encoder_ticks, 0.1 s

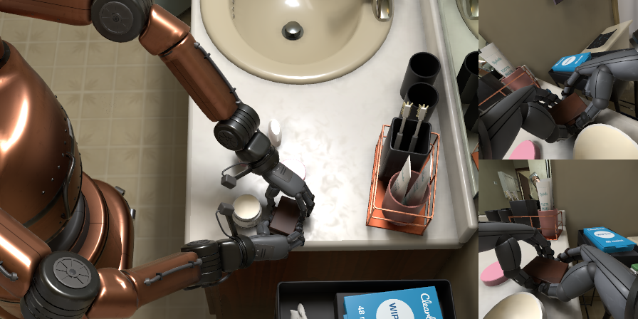R joints 43 84 34 79 -49 -18 31, 631 -148 20, 29 74 -60, 94 -34 3, 43, tips 15 12 105, 19 68 105, 4 67 105, -8 34 49. L joints -7 89 10 56 -27 -2 11, 639 -126 25, 1 -36 -93, -94 32 -13, 45, tips 13 -12 104, 17 -69 105, 3 -70 105, -11 -71 102. Torso joints 216. Camera 561 -659 1312, -1 45 -89, 100 -1 -2
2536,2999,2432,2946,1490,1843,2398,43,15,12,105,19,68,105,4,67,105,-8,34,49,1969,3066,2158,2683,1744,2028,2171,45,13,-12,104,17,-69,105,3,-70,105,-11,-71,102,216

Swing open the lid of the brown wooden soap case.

2532,3004,2420,2949,1495,1808,2379,28,16,59,84,18,42,98,4,42,97,-8,35,48,1965,3069,2170,2653,1747,2090,2173,29,18,-56,86,17,-39,97,4,-50,100,-10,-62,102,216
